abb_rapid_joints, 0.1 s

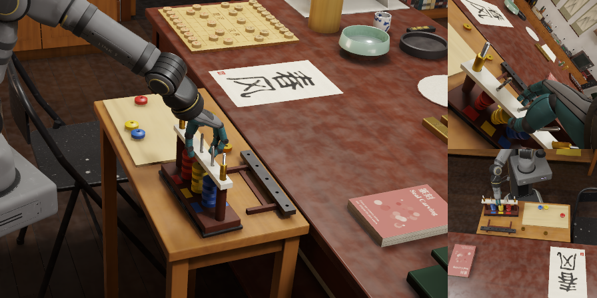R joints 26 13 -21 108 34 35 -51, 410 -280 126, -9 2 -100, 95 -31 -9, 35, tips 13 16 104, 20 64 105, 6 63 105. Torso joints 461. Base. Camera -472 -1236 944, 60 60 -53, 74 -67 6
MoveAbsJ [25.8,12.9,-21.4,108.5,33.6,35.1,-51.4], vmax, fine, tool0;
g_MoveTo 35.1;
Set_thumb [13.1,15.8,104.3];
Set_index [19.9,63.6,105.3];
Set_middle [5.6,63.3,105.2];
Set_torso [461.4];
Set_base [0.0,0.0,0.0];

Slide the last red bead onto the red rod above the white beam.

MoveAbsJ [24.8,10.9,-22.4,106.6,30.3,38.2,-47.8], vmax, fine, tool0;
g_MoveTo 35.0;
Set_thumb [13.2,15.5,104.3];
Set_index [19.8,63.7,105.3];
Set_middle [5.6,63.1,105.2];
Set_base [0.1,0.2,0.0];
